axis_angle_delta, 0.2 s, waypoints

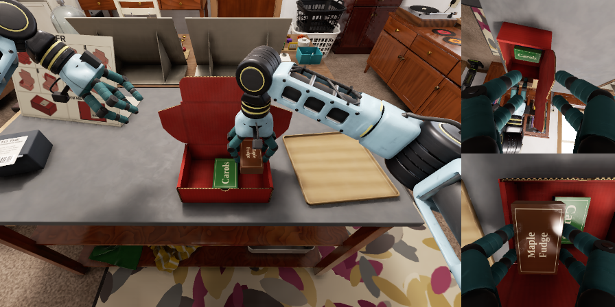R 489 -51 905, 0 -1 -100, -1 100 -1, 51, tips 18 -33 131, 19 34 131, -19 33 131, -19 -34 131. L 536 236 1015, 0 -64 -76, 98 13 -11, 40, tips 19 28 131, 19 -28 131, -19 -28 131, -19 28 131. Base. Head 0 49. Camera 133 1 1310, 66 0 -75, 0 -100 0

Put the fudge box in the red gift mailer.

right position: 0.4 5.9 -1.7; rotation: 0.73 -0.58 -0.37 0.7; gripper: 3.6; thumb: 0.0 1.0 -0.1; index: 0.0 -1.2 -0.2; middle: 0.0 -1.2 -0.2; ring: 0.0 0.9 -0.1
left position: 0.0 0.0 0.0; thumb: 0.0 -0.1 0.0; index: 0.0 0.0 0.0; middle: 0.0 0.0 0.0; ring: 0.0 0.0 0.0
base: 0.0 0.0 0.0
